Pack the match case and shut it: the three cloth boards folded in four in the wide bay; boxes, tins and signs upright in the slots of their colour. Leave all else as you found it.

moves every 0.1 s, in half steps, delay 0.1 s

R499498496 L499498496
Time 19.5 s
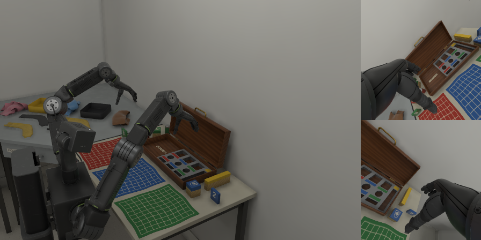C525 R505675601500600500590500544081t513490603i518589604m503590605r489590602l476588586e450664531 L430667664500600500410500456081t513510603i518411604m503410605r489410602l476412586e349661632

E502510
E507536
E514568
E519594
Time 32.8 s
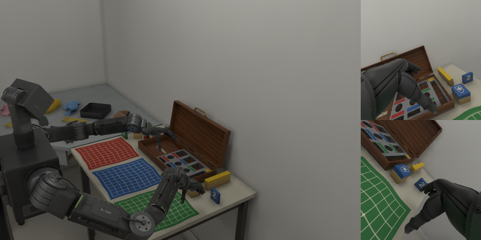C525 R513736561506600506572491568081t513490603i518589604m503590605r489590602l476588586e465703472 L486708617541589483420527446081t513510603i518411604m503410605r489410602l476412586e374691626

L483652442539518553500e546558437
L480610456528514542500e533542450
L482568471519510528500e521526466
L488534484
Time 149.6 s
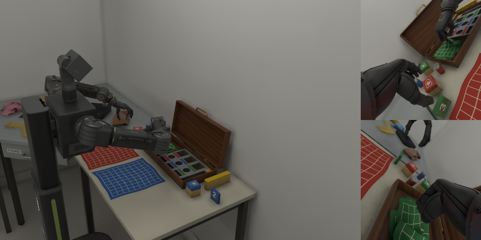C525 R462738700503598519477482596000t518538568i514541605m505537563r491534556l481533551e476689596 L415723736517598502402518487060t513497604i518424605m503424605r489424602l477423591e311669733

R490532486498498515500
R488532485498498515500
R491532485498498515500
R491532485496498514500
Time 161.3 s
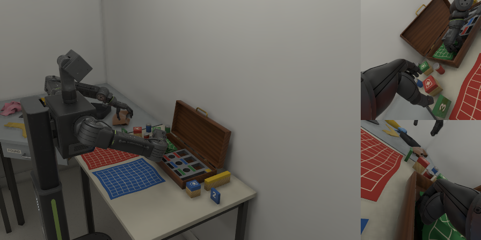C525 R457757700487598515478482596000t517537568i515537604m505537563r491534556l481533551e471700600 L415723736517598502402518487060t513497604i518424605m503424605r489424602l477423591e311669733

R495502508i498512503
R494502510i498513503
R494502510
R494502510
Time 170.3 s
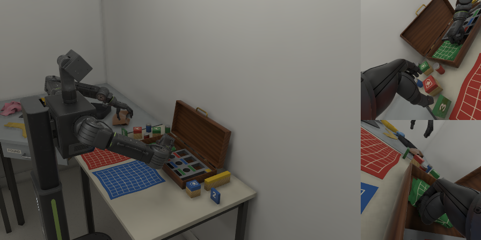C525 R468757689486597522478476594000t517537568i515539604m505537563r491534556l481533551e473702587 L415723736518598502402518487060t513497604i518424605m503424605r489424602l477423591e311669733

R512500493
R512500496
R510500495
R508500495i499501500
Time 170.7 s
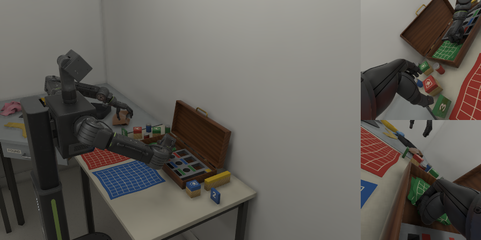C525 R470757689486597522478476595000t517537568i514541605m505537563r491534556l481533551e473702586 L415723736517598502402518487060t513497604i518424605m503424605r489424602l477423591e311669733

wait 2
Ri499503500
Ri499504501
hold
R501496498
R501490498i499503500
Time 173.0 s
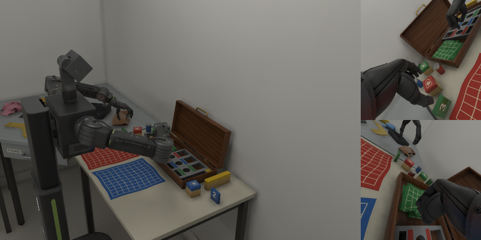C525 R468734680498598518493481598000t517537568i515540604m505537563r491534556l481533551e480686575 L415723736517598502402518487060t513497604i518424605m503424605r489424602l477423591e311669733

hold
hold
hold
Ri500498500
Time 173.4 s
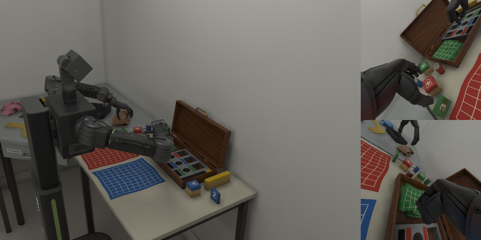C525 R468732679499598518494482598000t517537568i515540604m505537563r491534556l481533551e480686575 L415723736517598502402518487060t513497604i518424605m503424605r489424602l477423591e311669733

Rt500500506i499505502m500499503r500499500
Rt499493524i500517504m499502517r500498511l500499504
Rt497473536i501536503m498519535r499506531l500501522
Rt496457529i502541499m499546538r498537545l498521538
Rt497461514i502527498m499545525r498552536l495551532
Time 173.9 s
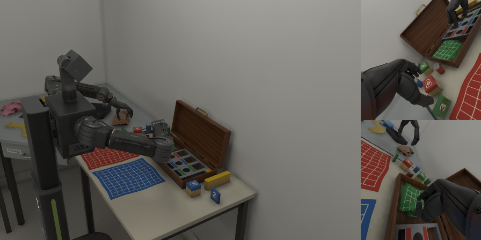C525 R468732679499598518494482598018t515524598i514564609m504544589r491534577l482531564e480686575 L415723736517598502402518487060t513497604i518424605m503424605r489424602l477423591e311669733

Rt498475500i503514497m500531508r499545516l495553514
Rt499489498i502508498m500515500l498533498
Rm500509499r500512498l500512495
Rl500505497
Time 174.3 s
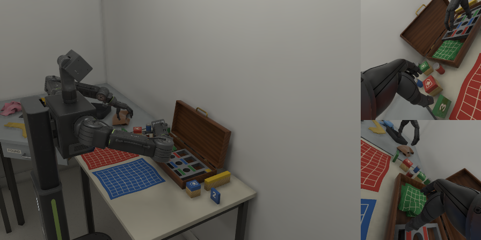C525 R468732679499598518494482598081t513491604i517585606m503586605r490584603l476583588e480686575 L415723736517598502402518487060t513497604i518424605m503424605r489424602l477423591e311669733

Rm500503500r500505499l500504498
hold
B496499500
B487495501
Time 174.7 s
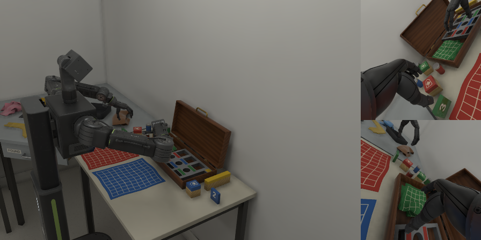C525 R467732679499598518494482598081t512489603i517588605m503590605r489590602l476588586e479686575 L415723736517598502402517487060t513497604i518424605m503424605r489424602l477423591e310669732

B475490501
B463485502
B454481502
B447478502
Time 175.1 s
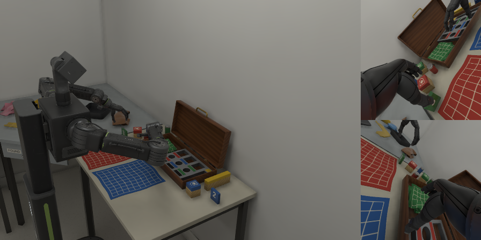C525 R460732669499598518494482598081t512489603i517588605m503590605r489590602l476588586e474685566 L406723726517598502402518486060t513497604i518424605m503424605r489424602l477423591e304669724

B443477502
B443477503
B446478503
B451480502
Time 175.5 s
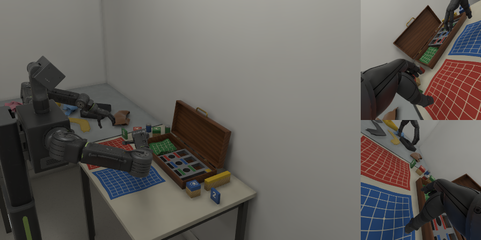C525 R442732646499598518493482598081t512489603i517588605m503590605r489590602l476588586e456686542 L388722702518598502403518486060t513497604i518424605m503424605r489424602l477423591e285669697

B458483501
B469487501
B481492501
hold
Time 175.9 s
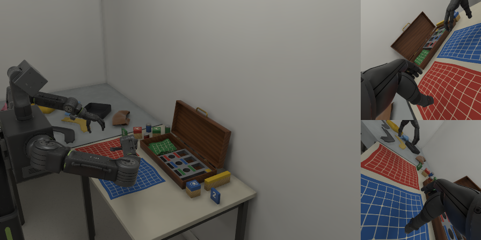C525 R433732634499598518493482598081t512489603i517588605m503590605r489590602l476588586e448686531 L380722690518598503403518485060t513497604i518424605m503424605r489424602l477423591e277669686

hold
hold
hold
hold
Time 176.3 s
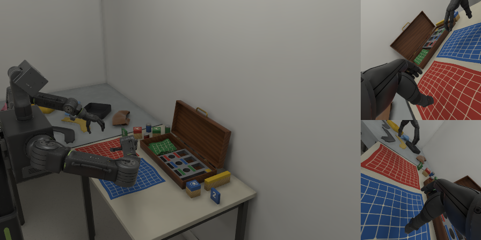C525 R434733634498598518493482598081t512489603i517588605m503590605r489590602l476588586e447686530 L380723690517598502403517485060t513497604i518424605m503424605r489424602l477423591e276669685

hold
hold
hold
hold
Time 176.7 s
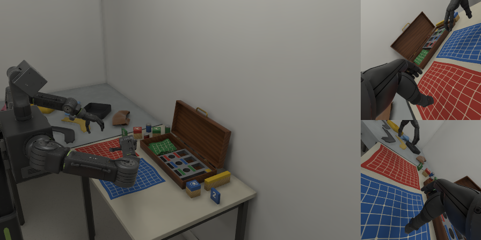C525 R433732634499598518493482598081t512489603i517588605m503590605r489590602l476588586e447686530 L379723690517598502403518485060t513497604i518424605m503424605r489424602l477423591e276669684

hold
hold
R505504484497514501500t500503501i500498501m500496500r500497500l500498501 L520508480499496502500t500497500r500502500l500501500
R513510473494530501500t500505501m500498500r500494500l500496502 L540518464501490503500i500503500m500503500l500502501
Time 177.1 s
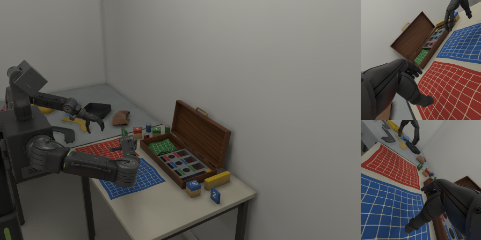C525 R433732634499598518493482598081t512490603i517588605m503590605r489590602l476588586e447686530 L379723690517598502403518485060t513497604i518424605m503424605r489424602l477423591e276669684

R520516463493542503500t500502501m500498500r500499500l500499501 L559526450499488504500t500495500i500502500m500501500r500503500
R524516460493546503500t500505500i500496500m500495500r500496500l500499501 L564528446499486504500t500490500i500505500m500503500r500503500l500501500
R522516459493546503500t500505500i500496500r500496500 L565530445499486504500t500498500i500501500m500501500
R523514458494546501500t500506500i500496500m500495500r500496500l500497502 L565530445499484504500t500494500i500504500m500503500r500503500l500502500
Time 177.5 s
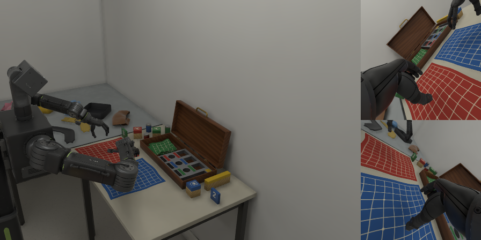C525 R437735627501599514518486597075t513496604i517583605m503584605r490584602l476585587e446689525 L390728682514599503404514477049t513489604i518428605m503427605r490427602l477427592e288674690

R522514459494546501500t500506500i500496500m500495500r500496500l500497502 L565530445499484504500t500503500i500502500m500503500r500502500
R522514459494548501500t500506500i500495500m500495500r500496500l500495503 L565530445499484504500t500501500r500502500l500502500
R522516459492548502500t500505500m500495500r500496500 L565530445499486504500i500502500m500503500r500502500
R522516459492546502500t500506500i500496500m500495500r500496500l501494502 L565528445499486504500t500499500i500503500r500503500l500501500e603538503
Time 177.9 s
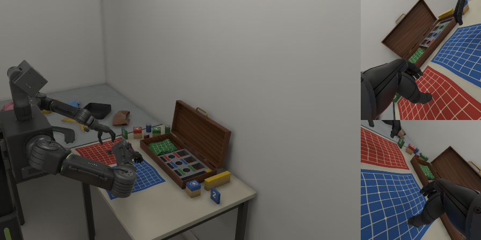C525 R440738622503599510541489591064t513502604i517578605m503579605r490580602l476581590e445691522 L399733674511599503405512470048t513490604i518430605m503429605r490430602l477429592e300679693

R524516460492546502500t500505500i500495500m500495500r500496500l501493502 L565530445499486504500t500497500i500501500m500501500r500502500l500501500e605536497
R521518461492546502500t500505500i500495500m500495500r500496500l500493501 L562530445499486504500t500490500i500504500m500502500
R515522467493542503500i500495500m500495500r500495500 L554534447499484504500t500500501i500501500
R510528473495540504500i500499500m500499500r500494500l500497500e496514507 L543538449498484506500t500502500
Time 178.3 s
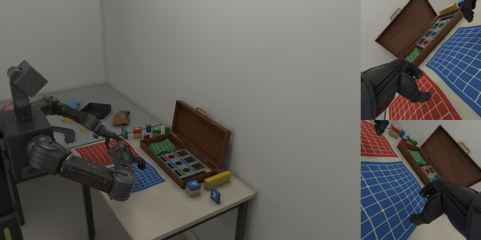C525 R444741615503600505563494577052t513508604i517573605m503573605r490575602l477572592e444694520 L410738665508600503408509462040t513485604i518433605m503431605r490432602l477430592e317686693

R505532477495536504500t500509500i500496500m500498500r500495500l500499500 L536542449497484508500i500499500
R505534482495534504500t500502500m500496500l500498500 L534542453496484509500
R503534481495534504500t500504500m500498500r500498500l500499500e497510515 L534544453494484508500
R502534482495532504500t500498500m500498500e502502516 L532544454496486507500
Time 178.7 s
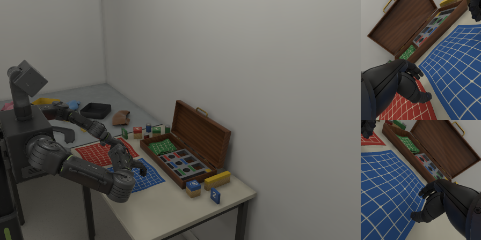C525 R446746612501600502578498562044t513513604i517569605m504570605r490569602l477570592e443697521 L416745657503600502412503453044t513489604i518433605m503432605r490432602l477430592e330692689

R502534487496524502500t500498500m500499500e501502513 L522540467497490505500
R500534493e499506509 L510536481
R499532497m500499500e497510505 L500534493
R498532499 L498532499
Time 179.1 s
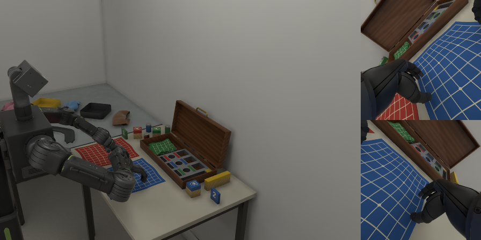C525 R446753609500600500586500552045t512511604i517568605m504568605r490569602l477570592e443698523 L420752652500600500414500449044t513489604i518433605m503432605r490432602l477430592e338698684

R498526499 L498526499
R498520499 L498520499
R498514499 L498516499
R498512499 L498512499
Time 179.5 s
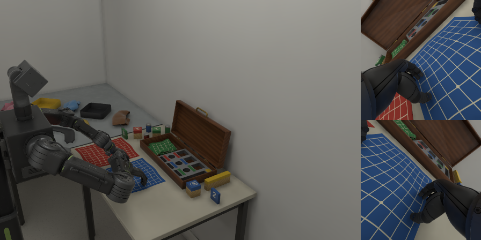C525 R446756609500600500586500552045t512511604i517568605m504568605r490569602l477570592e442699524 L420756652500600500414500448044t513489604i518433605m503432605r490432602l477430592e338699684

R498510499 L498510499
R498508499 L498508499
R498506499 L498506499
R498506499 L498506499
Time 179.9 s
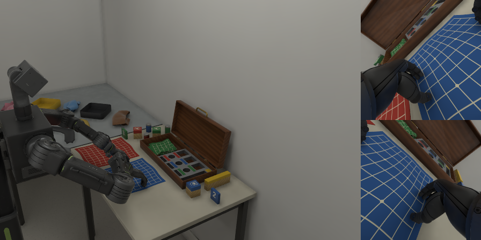C525 R446758609500600500586500552045t512511604i517568605m504568605r490569602l477570592e442700524 L420758652500600500414500448044t513489604i518433605m503432605r490432602l477430592e338700683

hold
hold
R498502499501500498500r500498500l500498500 L498502499501500498500t500499500i500501500r500502500l500501500
Rt501507500i500496500m500498500r500494500l500494500 Lt500497500i500503500m500503500r500503500
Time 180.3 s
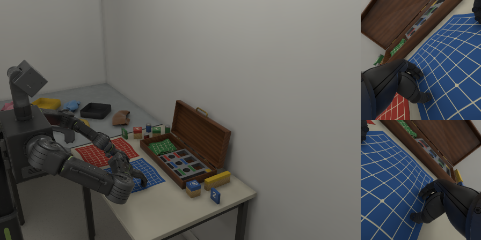C525 R446758609500600500586500552045t512511604i517568605m504568605r490568602l477570592e442701524 L420758652500600500414500448044t513489604i518433605m503432605r490432602l477430592e338701683

R498500499501500498500t501514498i500493499m500496499 L498500499501500498500t500495500m500501500r500506500l500506500
Rt501519497i500490499m500495499 Lt501488499i500506500m500503500
Rt501517496i500491498m500494499r500496500l500497500 Lt501481496i500509498m500505499r500505500l500506500
Rt500508499i500494500m500495500r500495500l500495500 Lt501482496i500509498m500506499r500504500l500504500
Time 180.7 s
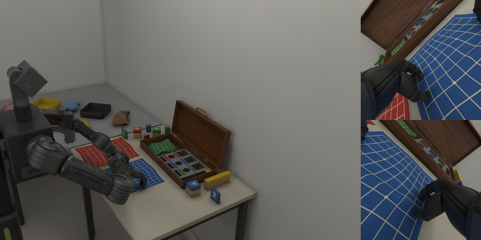C525 R446759609501600500585499552024t513525603i517560605m504564604r490563602l477564591e442701524 L420758652501600501414501448034t513482604i518437605m503435605r490437602l477436592e338701683

Rt500501500i500497500r500495500 Lt501489498i500507499m500506500r500505500l500505500
Rt500495502i500501501m500499501r500498500l500498500 Lt500499500i500503500r500505500l500505500
Rt499490503i500504501m500501501r500502500l500503500 Lt500504502i500500501r500505500l500505500
Rt499488503i500506501m500503501r500505500l500505500 L498500499i500500501m500502500r500504500l500504500
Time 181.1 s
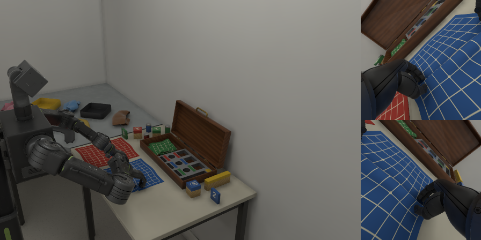C525 R446759609501600500585499552018t513528603i517557605m504560605r490558602l477560592e442701523 L420759652501600501414501448014t514469602i518445604m503441605r490443602l477441592e338701683

R498500499t499490501 Lt500504502i500499501r500503500l500503500
Rt500492500 Lt499503501r500502500l500503500
Rt500494500 Lr500502500
Rt500495500 Lm500501500r500502500
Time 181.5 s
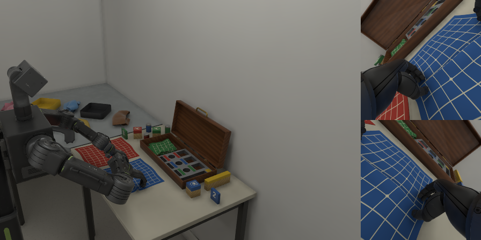C525 R446758609501600500586499552033t512517604i517562605m504562605r490563602l477564592e442701523 L420759652501600501414501448018t513474603i518445605m503442605r490447602l477445592e338701683

Rt500499500r500497500l500497500 Lt500502500
Rt501508499i500496499m500498499r500494500l500494500 Lt500503500i500499500m500500501r500499500l500498500
Rt501515498i500493499m500496499 Lt500505501i500497500m500498500r500494500l500494500
Rt502519496i500490498m500495499 Lt500506501i500495500m500497500r500491500l500492500
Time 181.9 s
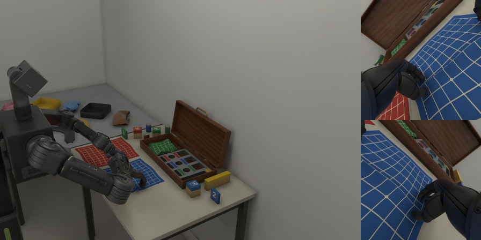C525 R446758609501600500585499552030t513519604i517560605m504562605r490559602l476561592e442701523 L420759652501600501414501448020t513476603i517444605m503443605r490448602l477445592e338701683

Rt501515496m500496499r500498500l500498500 Lt500506501
Rt500506499m500496500r500496500l500496500 Lt500506501
Rt499500501i500499500 Lt500502501i500501501m500501501r500501500l500501500
Rt499495502i500501501m500499501r500498500l500498500 Lt500494499i500503500m500501500r500505500l500505500
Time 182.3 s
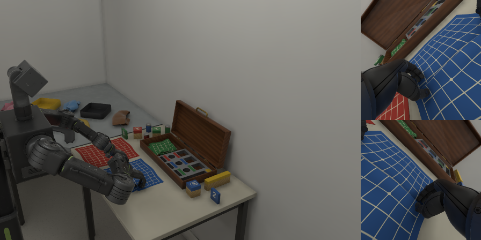C525 R446759609501600500586499552007t514534601i517552603m504556604r490555602l476557592e441701523 L420758652501600501414501448027t513480604i518440605m503440605r490439602l477438592e338701683

Rt499491503i500504502m500502501r500503500l500503500 Lt501486497i500506499m500503499
Rt499488503i500505502r500505500l501505500 Lt501482495i500508498m500504499r500505500l500504500
Rt499489502i500505501m500503501 Lt501491498i500504499m500502500
Rt500492501 Lt500499500i500501500m500501500r500503500l500502500
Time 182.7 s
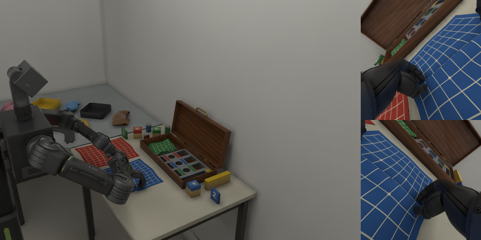C525 R446758609501600500585499552020t512524604i517556605m504557605r490558602l477560592e442701523 L420759652501600501414501448007t514465601i517447604m503444604r490446602l477444592e338701683

Rt500494501i501504500l500501500 Lt500505502l500503500
Rt500495501 Lt499506502r500502500
Rt500499500i500501500r500497500l500498500 Li500498501m500500501
Rt501508498i500496499m500498499r500494500l500494500 Lt499505502r500500499l500499500
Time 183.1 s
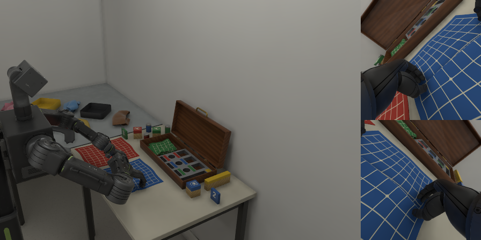C525 R446758609501600500585499552026t512520605i518559605m504558605r490559602l477560592e442701523 L420759652501600501414501448011t513469602i518446604m503444604r490448602l477446592e338701683

Rt502515497i499492499m500496499 Lt499507502r500497500l500497500
Rt502518495i500490498m500495499 Lt500508502r500496500l500496500
Rm500496499 Li500499500r500496500
Rt500509497i500494498m500496499r500497500l500497500 Lt500504501i500501500m500501500r500499500l500500499
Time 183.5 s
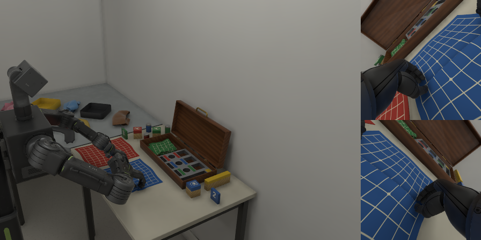C525 R446759609501600500586499552005t514535601i517551604m504554604r490553602l477555592e442701523 L420758652501600501414501448015t513472604i518445605m503444605r490445602l477443592e338701683

Lt500504501r500501500
Ri500497500m500497500r500497500l500497500 Lt500502500r500504500l500504500
Ri500497500r500498500l500498500 Lt500495499i500502500m500501500r500505500l500504500
Rt501503499i500496499m500498500r500498500l500498500 Lt501488496i500505498m500503499
